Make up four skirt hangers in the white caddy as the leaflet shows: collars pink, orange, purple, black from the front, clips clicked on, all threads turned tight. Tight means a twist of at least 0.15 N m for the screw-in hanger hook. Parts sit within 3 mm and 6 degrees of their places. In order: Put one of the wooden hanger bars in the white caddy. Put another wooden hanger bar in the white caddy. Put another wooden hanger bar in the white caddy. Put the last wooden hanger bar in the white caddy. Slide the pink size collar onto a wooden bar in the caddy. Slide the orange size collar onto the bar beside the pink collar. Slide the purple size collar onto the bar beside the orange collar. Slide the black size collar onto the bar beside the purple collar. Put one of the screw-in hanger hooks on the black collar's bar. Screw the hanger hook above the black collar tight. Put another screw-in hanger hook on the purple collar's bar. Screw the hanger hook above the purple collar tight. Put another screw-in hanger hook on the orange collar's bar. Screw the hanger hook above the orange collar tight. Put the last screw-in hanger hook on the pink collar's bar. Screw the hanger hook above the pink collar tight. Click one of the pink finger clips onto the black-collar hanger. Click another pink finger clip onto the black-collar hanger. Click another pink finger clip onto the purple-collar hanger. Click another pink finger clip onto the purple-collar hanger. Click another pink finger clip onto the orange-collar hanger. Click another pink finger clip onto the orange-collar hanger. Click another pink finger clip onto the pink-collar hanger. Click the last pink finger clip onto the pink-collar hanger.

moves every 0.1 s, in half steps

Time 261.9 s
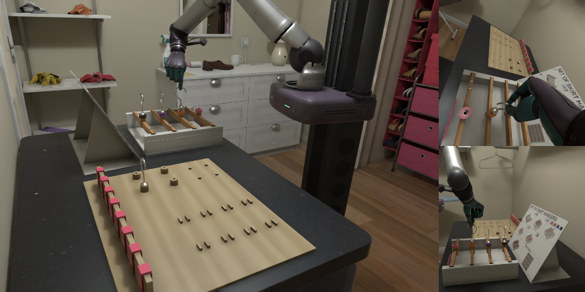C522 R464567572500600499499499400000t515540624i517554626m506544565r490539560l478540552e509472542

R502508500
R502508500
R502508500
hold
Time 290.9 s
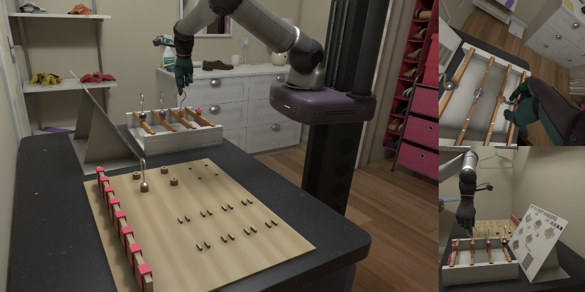C522 R464570572512592462473540588011t515529624i515566626m507544575r490540566l479539560e506484493

R498454498502346500500e546402572
R498464496500348502500e542416578
R500476496500348502500e534432580
R500486496500348502500e526448581
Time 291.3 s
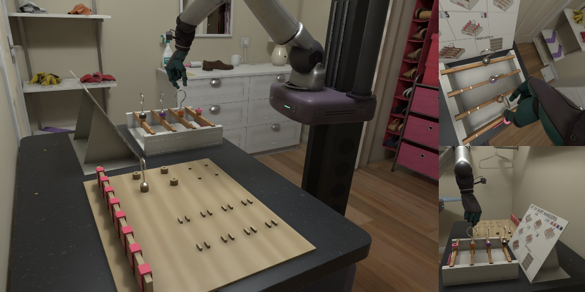C522 R464564572537592485415540534011t515529624i515565626m507544575r490540566l479539560e513469506

R502492496500346502500e518462575
R502496496500346502500e512474569
R504500496500348500500
R504512496500348500500
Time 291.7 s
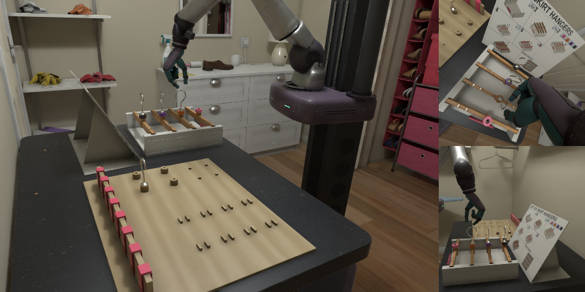C522 R464564573535592520420540455011t515529624i515565626m507544575r490540566l479539560e515464518

R506526498498352500500e491506549
R506546498498368500500e480518537
R506556500498394500500e475524527
R506548502500432500500
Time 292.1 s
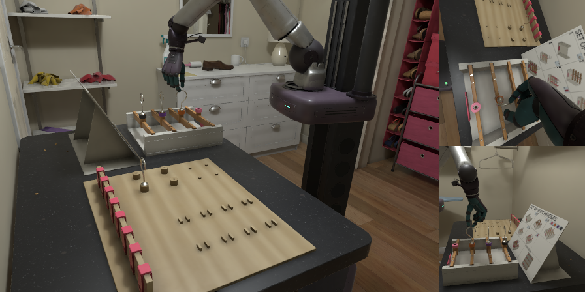C522 R464569573511592538475539411010t515529624i515563625m507544575r490540566l479539560e513466525

hold
R502506500
hold
hold
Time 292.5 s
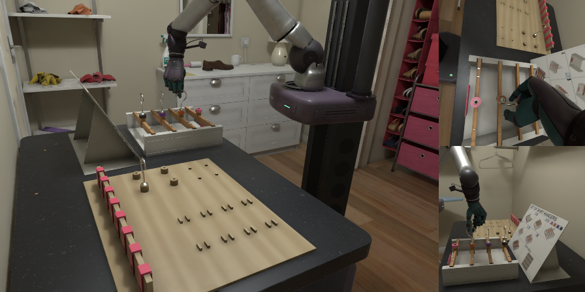C522 R464573573505592539489539409010t515529624i515565626m507544575r490540566l479539560e512467526

hold
hold
hold
hold
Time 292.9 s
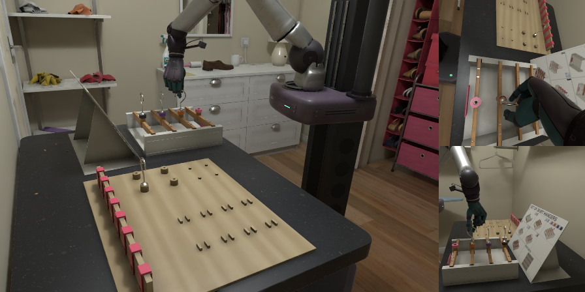C522 R464573573505592539488539409010t515529624i515565626m507544575r490540566l479539560e512467526

hold
hold
hold
hold
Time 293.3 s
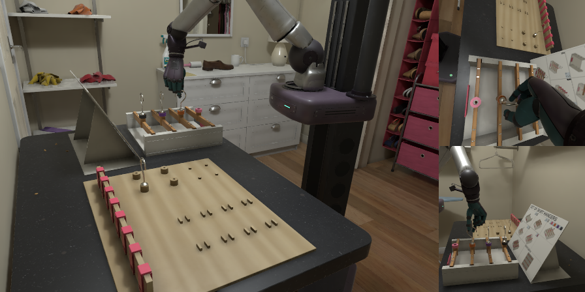C522 R464573573505592539488539409010t515529624i515565626m507544575r490540566l479539560e512467526

hold
hold
hold
R500512500500528500500
R500520502500560500500
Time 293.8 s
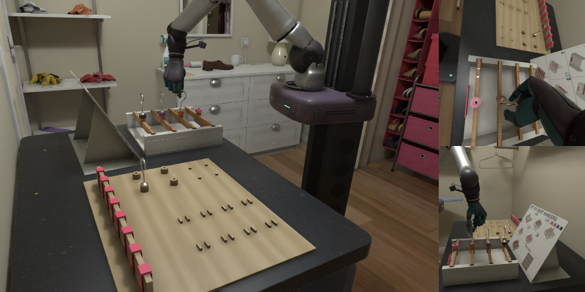C522 R464573573506592539486540409010t515529624i515565626m507544575r490540566l479539560e512467526

R498520502500600500500e489512485
R498512504500626502500e492508470
R498504502500642502500e496506458
R500500504500650502500m499500500
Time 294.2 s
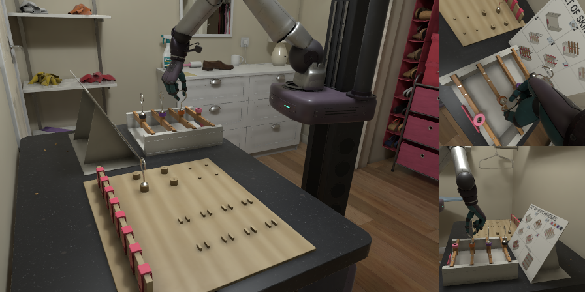C522 R464576573529592527433540437011t515528624i515565626m507544574r490540566l479539560e510469522

R500500504500652500500e495514442
R500498504500652500500
R500500504500652500500e486534421
R502500504502652502500
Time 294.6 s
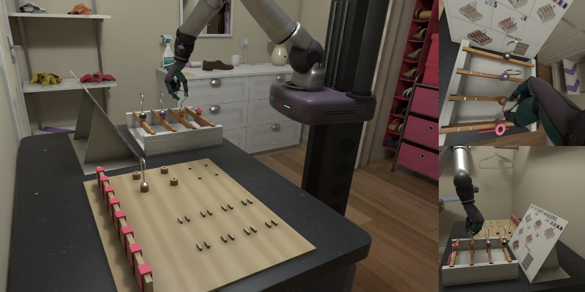C522 R464576573539592494409540512011t514528624i515565626m506544574r490540566l479539560e509472512

R504500504502652500500t502501501e479560407
R506498504502652500500
R506500502500652500500e473586413
R506500502502652500500t502501500m500499501
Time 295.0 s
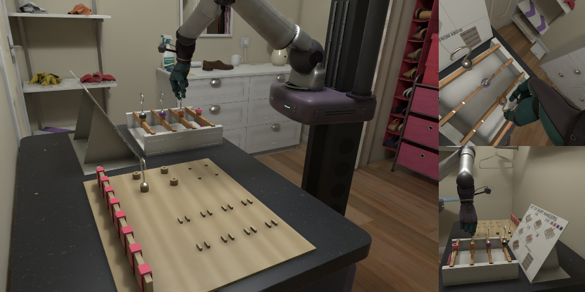C522 R464576572521592466452540578011t515529625i515565626m506544574r490540566l479539560e506482497

R506500502502652500500e475594437
R506498502502650500500t501501499
R508500502500632500500i500500499e479572473
R506500502500604500500e483552487
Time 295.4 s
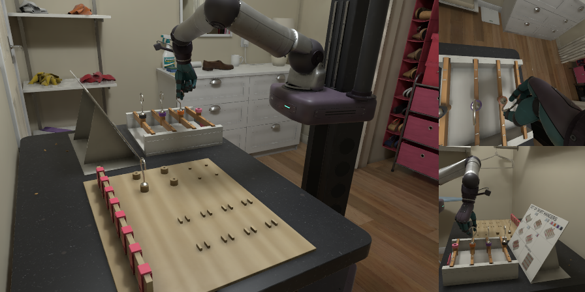C522 R464576572488592463528539588010t516529624i515565625m506543575r490540566l479539560e502496488

R504500502500540500500m500500499
R500496502500474500500
R496484502500414500500e516454507
R496470502502376498500i500500501e525430517
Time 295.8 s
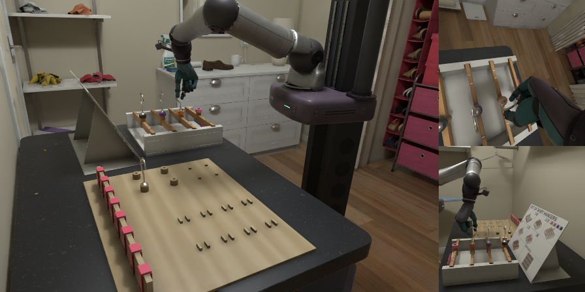C522 R464575572487592463529539587009t516529624i515564625m506543574r490540566l479539560e502496488

R496458500510358499500t499499500e539410520
R498452500516350503500e554392527
R498452498519350509500e564380543
R500454498519352511500e572376566
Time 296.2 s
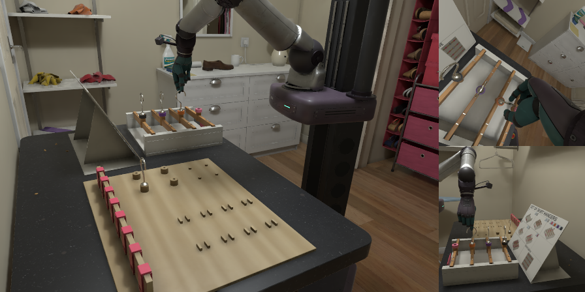C522 R464568572516594471453533582010t515529624i515565626m506543574r490540566l479539560e510479493

R502464498515358515500e571382590
R502474498511362517500e564400607
R502484498507364520500e550424615
R502490498505364520500e530450615
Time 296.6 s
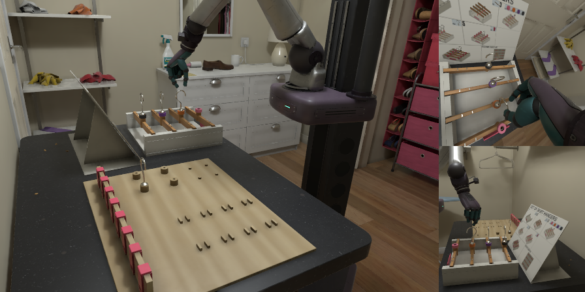C522 R464564572521597494405522522010t515529624i515565626m506543574r490540566l479539560e520462509

R502492498499360522500e510476612
R502494498495356522500e488502607
R502502498491350519500
R504518500491348511500
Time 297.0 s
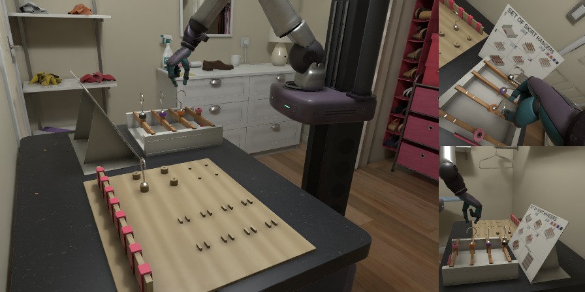C522 R463563572509599507418511444010t515529624i515565626m506543574r490540566l479539560e520460527

R506536500492356504500e436564576
R508554500494376500500e435570556
R508556500496408500500e446562537
R506538500496448500500
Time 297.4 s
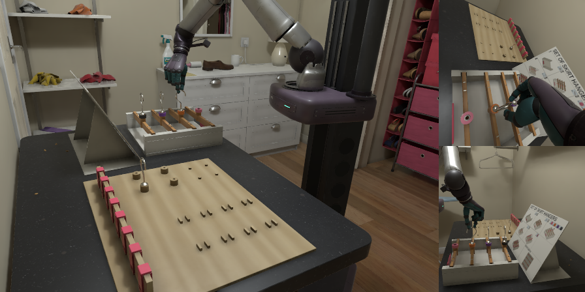C522 R463570572501600508478508403010t515529624i515565626m506543574r490540566l479539560e510470538

R504516500498478500500
hold
hold
hold
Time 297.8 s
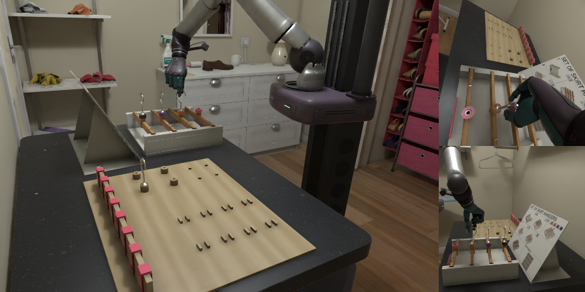C522 R464572572501600507488507401010t515529624i515565626m506543574r490540566l479539560e509472539

R502512500500526500500
R502520500500556500500
R502520500500592500500e517476481
R502510502500616500500e528464466
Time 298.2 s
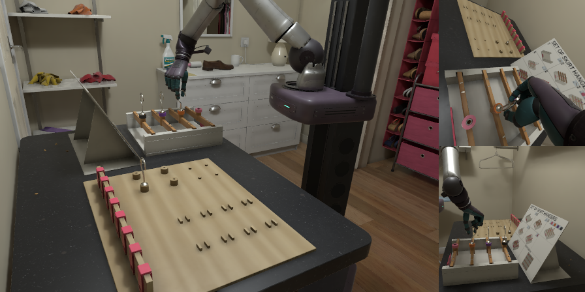C522 R464575572503600506455507411010t515529624i515565626m506543574r490540566l479539560e510470538

R500502502500632500500e537454452
R502498502500638500500
R502498502500640500500
R504498504502636500500e540464426
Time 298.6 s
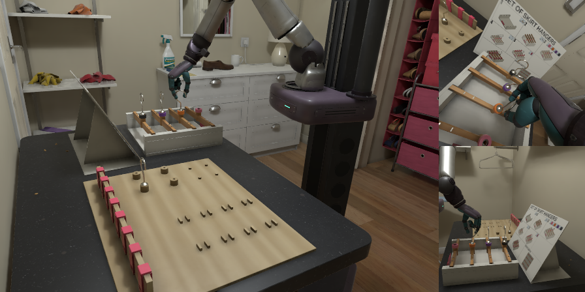C522 R463576573507600501405507470011t514528624i516565626m506543574r490540566l479539560e516463530

R504498502502620500500t501501500
R504498502502600500500i499500499
R504498502502572502500
R502498502502550502500t503501501
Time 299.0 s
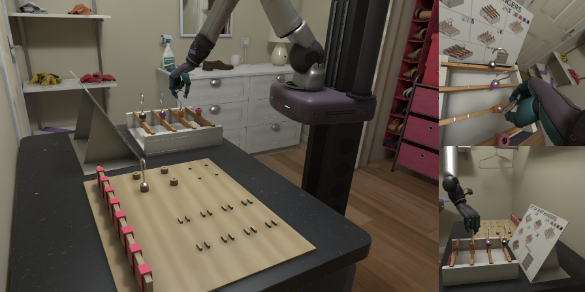C522 R464576573507600498403507525011t512528624i515565625m506543574r490540566l479539560e521459519

R502498502502542500500
R502498502502544500500t505502500
R502498502500548500500t506502500e495512450
R502498502500548500500t506503500i498500501
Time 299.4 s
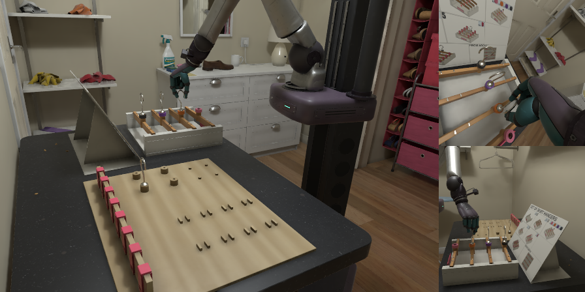C522 R464575573506600496413507549011t512528625i516565625m506543574r490540566l479539560e522460514

R502498502500550500500t507503500
R502500502502550500500t508503499
R502500502502544500500
R502500502502536500500t509503499
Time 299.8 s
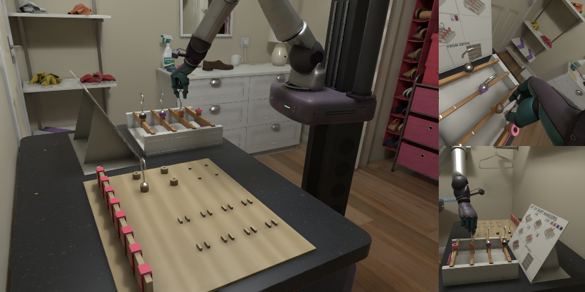C522 R464575573505600495428507569011t511528624i515565626m506543574r490540566l479539560e519465502

R502500502500524500500t510503499i498500499
Rt511504499
hold
Rt512504500
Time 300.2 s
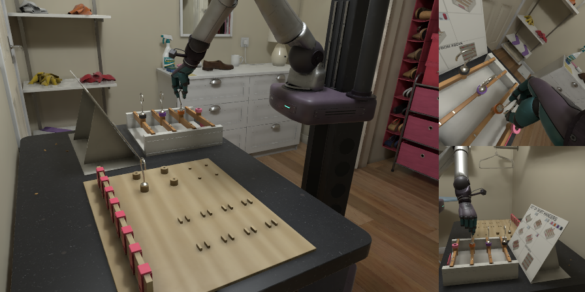C522 R464575573504600495433507574011t511528624i515565625m506543574r490540566l479539560e518468497

Rt513504500
hold
Rt514504500
R504500502500500498500t514502500i497502500
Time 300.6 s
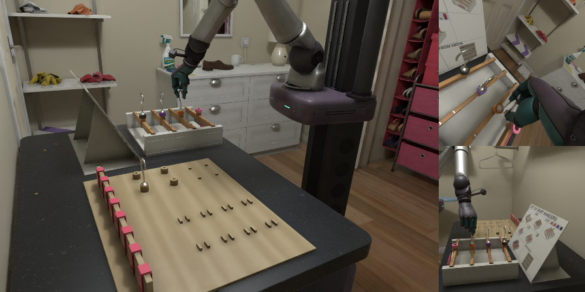C522 R464575573504600495433507574011t513528624i515565625m506543574r490540566l479539560e518468497

R504500502500482498500
R504500502500458498500t514502499e522450581
R504498502500436500500t514501499
R502498500500424500500i498502500e526452611
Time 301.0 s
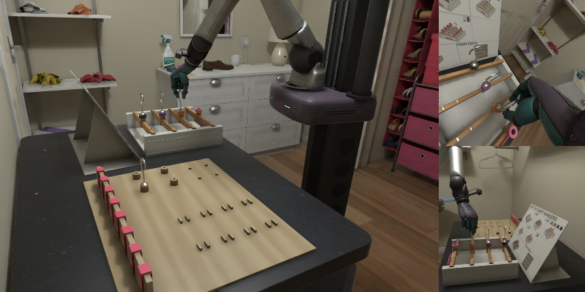C522 R464576573507600496417508554009t521530624i515565625m506543574r490540566l479539560e521461509

R500492498500416502500t508499500i498503500
R498482498500408502500t504498500
R500470498500406502500t501497500
R502458500500412502500t491498501i500499500e506494542
